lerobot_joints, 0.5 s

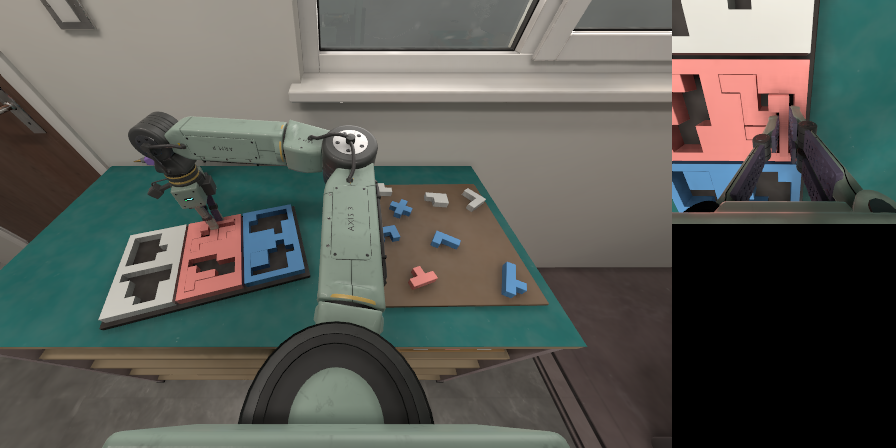R joints 9 100 -87 96 -79 92 -19, 631 337 51, -1 0 -100, 96 27 0, 11. Torso joints 592. Base. Head 0 50. Camera 233 0 517, 64 0 -77, 0 -100 0
{"j1.pos": 9.2, "j2.pos": 100.4, "j3.pos": -86.7, "j4.pos": 96.0, "j5.pos": -78.9, "j6.pos": 91.9, "j7.pos": -18.5, "grip.pos": 10, "t1.pos": 591.8, "forward.pos": 0.0, "left.pos": 0.0, "turn_left.pos": 0.0, "pan.pos": 0.0, "tilt.pos": 50.1}

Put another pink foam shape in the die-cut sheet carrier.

{"j1.pos": 9.3, "j2.pos": 100.4, "j3.pos": -86.7, "j4.pos": 96.1, "j5.pos": -78.9, "j6.pos": 91.8, "j7.pos": -18.5, "grip.pos": 24, "t1.pos": 591.8, "forward.pos": 0.1, "left.pos": 0.1, "turn_left.pos": 0.0, "pan.pos": 0.2, "tilt.pos": 50.0}
